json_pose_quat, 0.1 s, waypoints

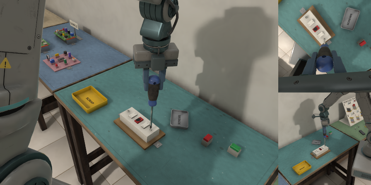R 485 -83 222, 1 -1 -100, 47 -88 1, 31. Base. Camera -13 -214 589, 75 26 -61, 34 -94 2
{"arm": {"position": [0.485, -0.083, 0.222], "rotation": [0.004, 0.970, 0.241, 0.004], "gripper": 0.031}, "base": [0.000, 0.000, 0.000]}

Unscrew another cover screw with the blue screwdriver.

{"arm": {"position": [0.485, -0.082, 0.220], "rotation": [0.005, 0.970, 0.243, 0.006], "gripper": 0.022}, "base": [0.000, 0.000, 0.001]}
